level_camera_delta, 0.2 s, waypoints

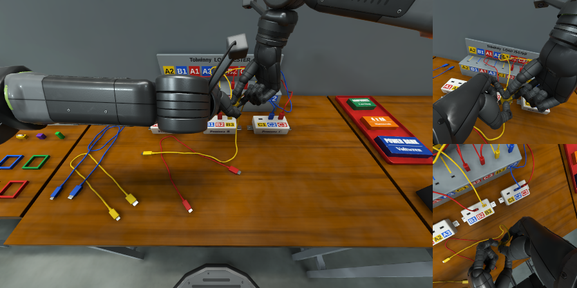R 52 239 342, -64 70 -31, 65 71 27, 0, tips 15 38 125, 16 57 126, 6 44 72, -10 40 64, -21 39 58. L 45 259 339, 64 71 30, 42 0 -91, 5, tips 18 -32 107, 18 -60 108, 7 -45 63, -10 -43 56, -22 -42 51. Base. Head 0 36. Camera 423, 0 76 64, 100 0 0

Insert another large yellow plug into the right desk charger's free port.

R500500500t501515495i502486495m500500497r500500497l501501497 L500500500500500500498t500500499i501500499m500500500r500500500l500500500 B500500500 E499500
